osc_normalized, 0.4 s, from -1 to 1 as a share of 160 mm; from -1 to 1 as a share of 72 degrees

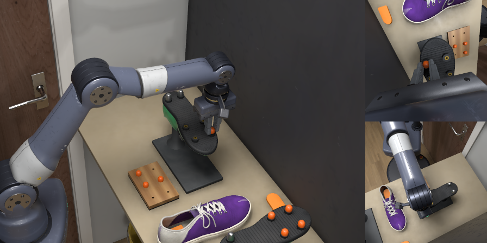R 598 193 212, 0 0 -100, -91 -42 0, 17. Camera 377 -1030 1442, 8 71 -70, 100 -7 4

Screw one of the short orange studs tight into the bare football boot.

[0.000, 0.000, 0.000, -0.001, 0.002, -0.716, 1.00]
